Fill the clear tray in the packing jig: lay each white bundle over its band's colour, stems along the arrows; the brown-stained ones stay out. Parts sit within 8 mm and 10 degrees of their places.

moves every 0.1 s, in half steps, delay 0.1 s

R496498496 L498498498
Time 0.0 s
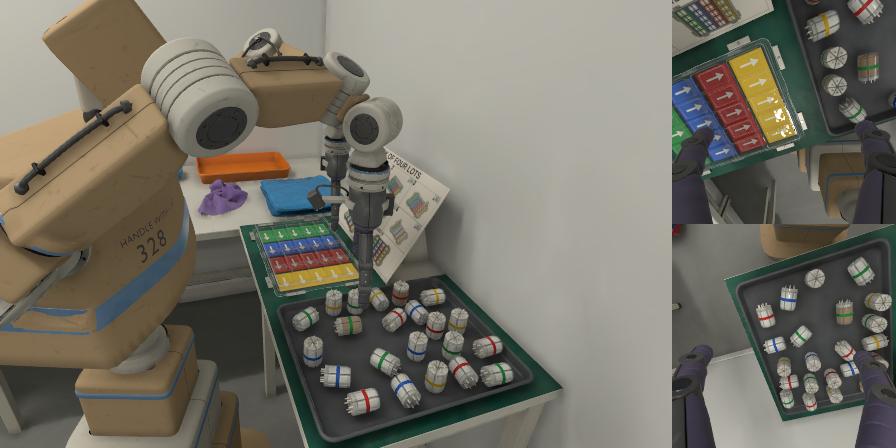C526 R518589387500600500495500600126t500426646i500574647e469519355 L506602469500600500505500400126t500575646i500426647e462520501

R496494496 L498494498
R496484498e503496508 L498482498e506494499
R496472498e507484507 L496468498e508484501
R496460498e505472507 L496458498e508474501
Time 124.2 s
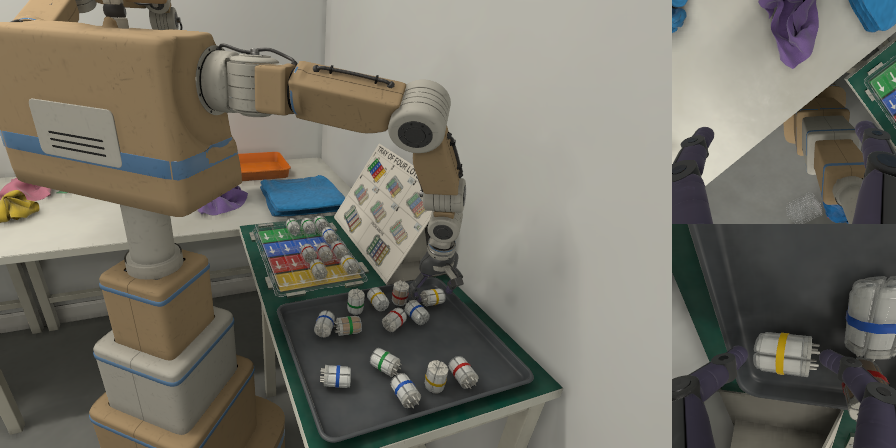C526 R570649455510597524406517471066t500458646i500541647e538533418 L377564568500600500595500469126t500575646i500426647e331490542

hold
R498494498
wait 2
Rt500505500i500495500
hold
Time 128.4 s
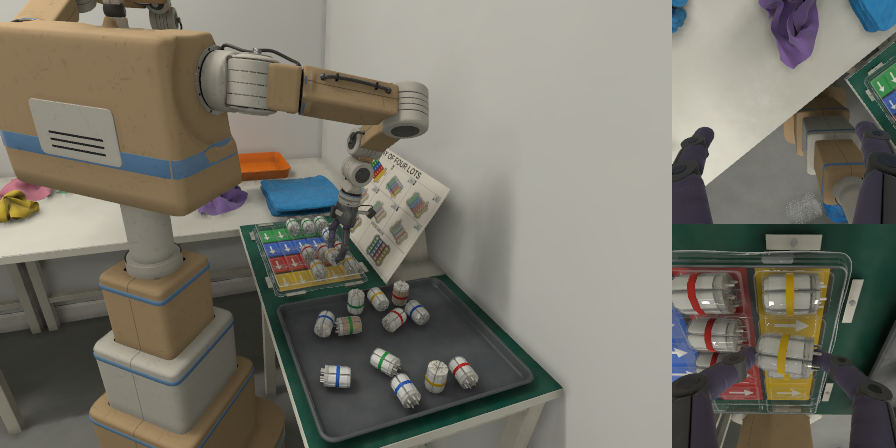C526 R507643486481598493533500406046t500469646i500531646e537539453 L377564568500600500595500469126t500575646i500426647e331489542

R498524498
R498514498502500498500
R500506498
R498502500
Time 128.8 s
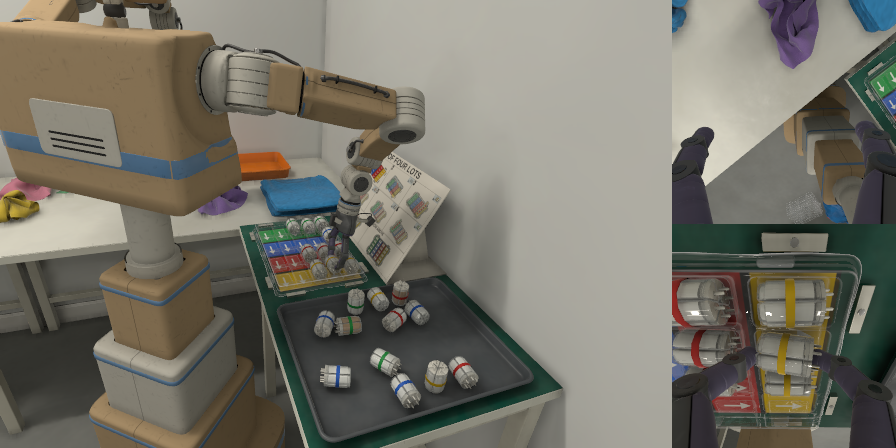C526 R507647486481598494533500406046t500469646i500531646e537541454 L377564568500600500595500469126t500575646i500426647e331489542

hold
hold
hold
R499496494t500505499i500492499
R501496492t500501500i500499500
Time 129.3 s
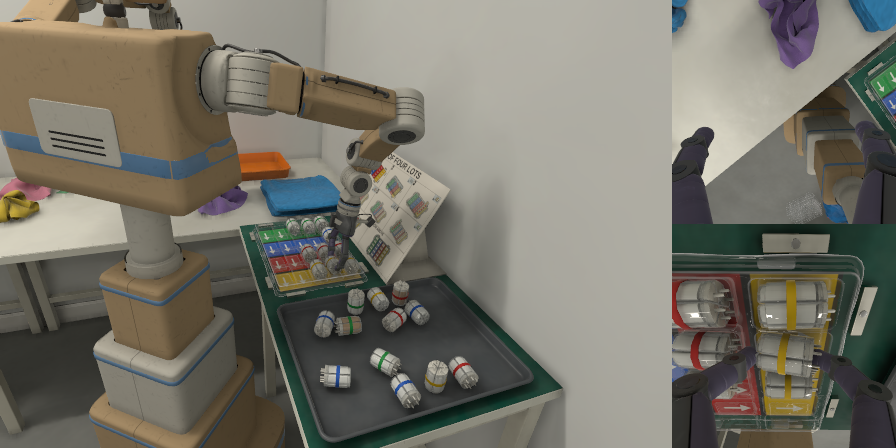C526 R507648486481598494533500406046t500469646i500532646e537541454 L377564568500600500595500469126t500575646i500426647e331489542

R501496492t500498500i500502500
R501496492t500496500i500504500
R499494492t500491500i500509500
R499490494t500492500
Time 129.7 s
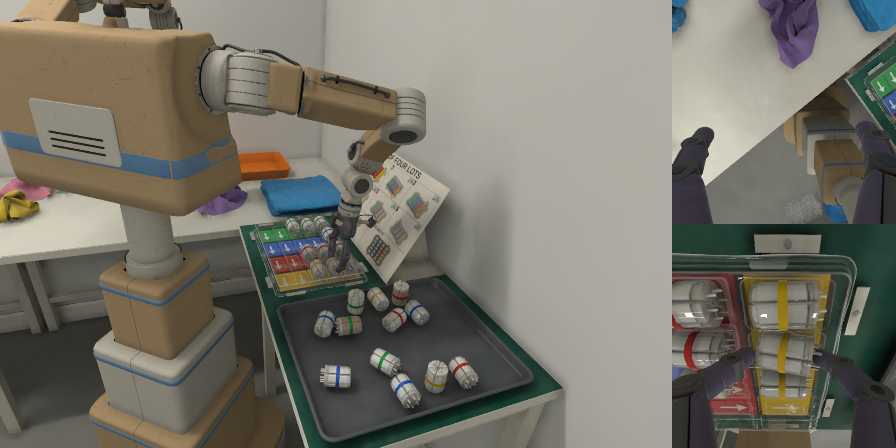C526 R508647484481598494533500406056t500463646i500536647e537541453 L377564568500600500595500469126t500575646i500426647e331489542

R500478496
R497464490500502500500i500501500
R493454459504510498500
R491450423507518495500
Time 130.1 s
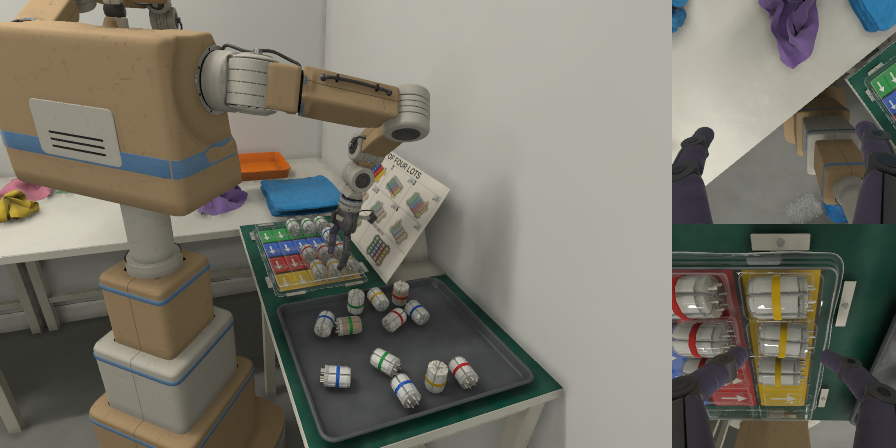C526 R508640479483598497528502404066t500458646i500541647e539537446 L377564568500600500595500469126t500575646i500426647e331489542

R490462392509526493500
R490480378511530491500
R488492375511530491500
R486496375511530491500
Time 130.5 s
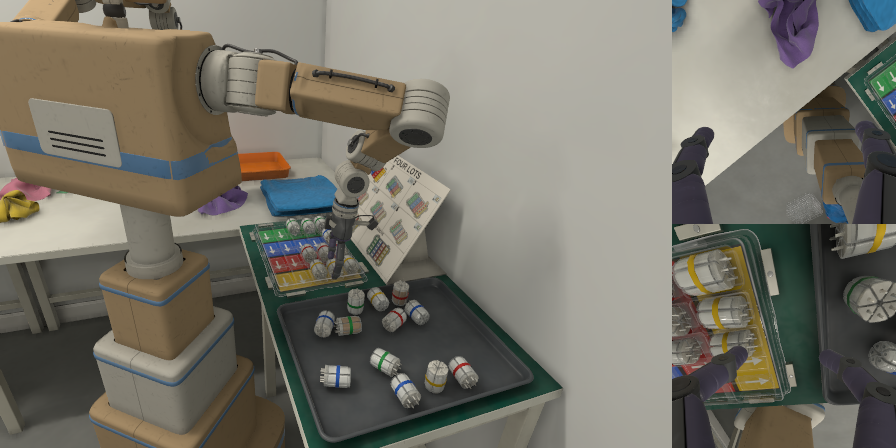C526 R506636457489599507510508401066t500458646i500541647e538532417 L377564568500600500595500469126t500575646i500426647e331489542

R486498377511530491500
R487498383509530491500e455446405
R491496400507526491500e468452447
R494496416507520491500e483464478
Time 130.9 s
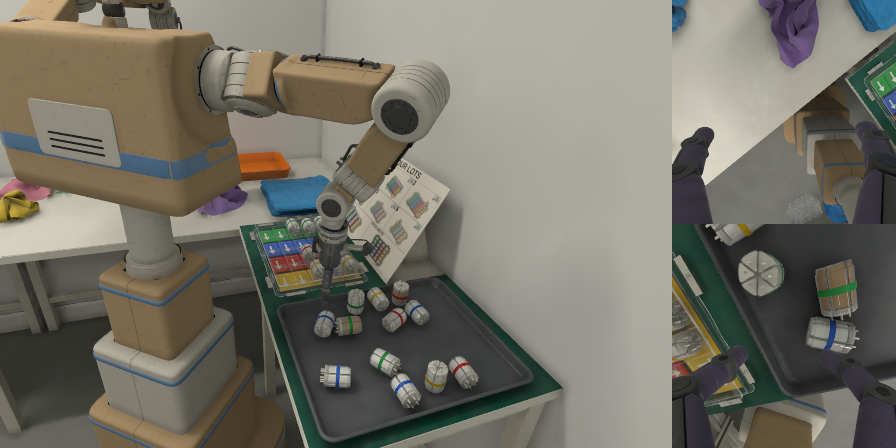C526 R504636433498599514489514402066t500458646i500541647e530521397 L377564568500600500595500469126t500575646i500426647e331489542

R497496442505512491500e493484493
R498498466503508494500e498498496
R496498484e502500502
hold
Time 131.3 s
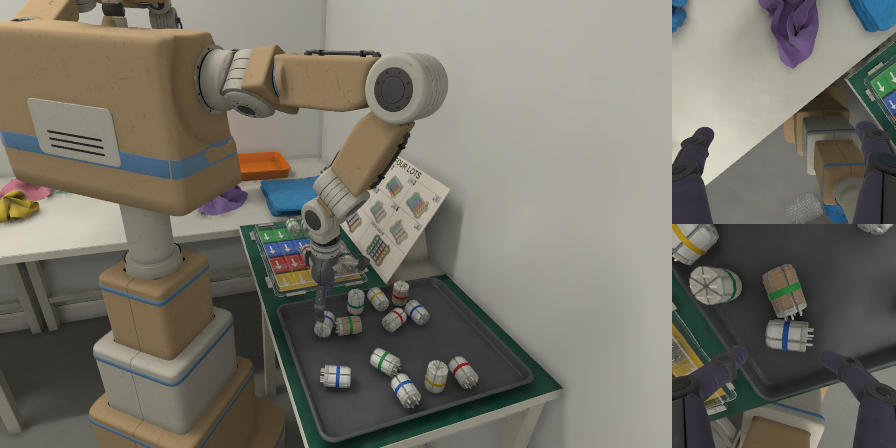C526 R504636424503599516483517403066t500458646i500541647e529519396 L377564568500600500595500469126t500575646i500426647e331489542

hold
R498498500
R498500500
R496508500
R496520502500498500500
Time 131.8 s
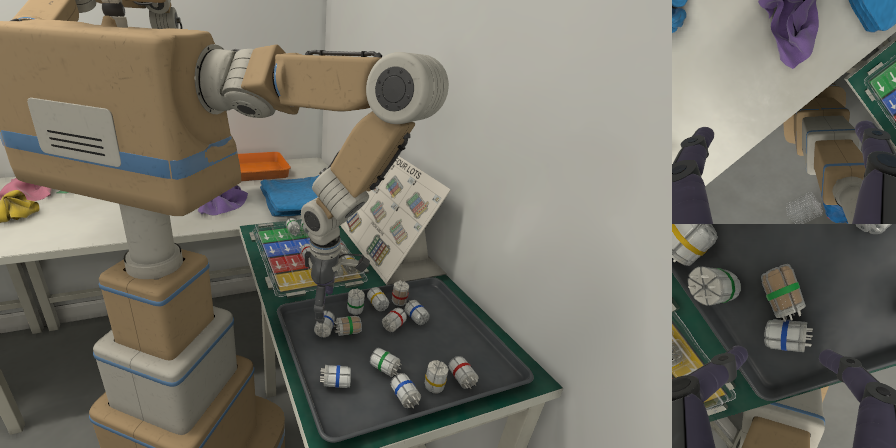C526 R503637424503599516483517403066t500458646i500541647e529520397 L377564568500600500595500469126t500575646i500426647e331489542

R498532502
R498542502
R498540502
R498528500
